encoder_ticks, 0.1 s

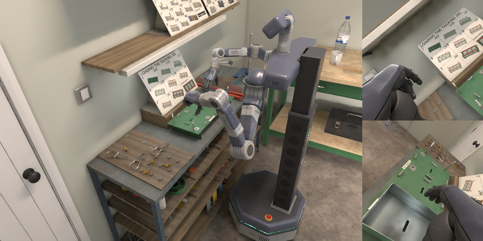R joints 34 83 -80 89 106 -71 -39, 457 -28 152, -1 -1 -100, -2 100 -1, 96, tips 15 -18 120, 21 112 121, 4 112 122, -12 112 119, -28 110 99. L joints 98 55 -23 111 97 -98 -19, 329 430 311, 46 -13 -88, -85 23 -48, 51, tips 15 -2 124, 14 -92 125, 6 -44 74, -10 -40 66, -21 -39 59. Torso joints 576. Base. Camera -330 1395 1038, 50 -66 -57, -83 -56 -7
2431,2994,1137,3058,3252,1243,1602,96,15,-18,120,21,112,121,4,112,122,-12,112,119,-28,110,99,3162,2675,1791,3316,3149,932,1837,51,15,-2,124,14,-92,125,6,-44,74,-10,-40,66,-21,-39,59,576,0,0,2048

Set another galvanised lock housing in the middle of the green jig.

2465,2999,1156,3041,3260,1219,1591,96,15,-18,120,21,112,121,4,111,122,-12,112,119,-28,110,99,3162,2675,1791,3317,3149,932,1838,51,15,-1,124,14,-92,125,6,-44,74,-10,-40,66,-21,-39,59,576,0,0,2048
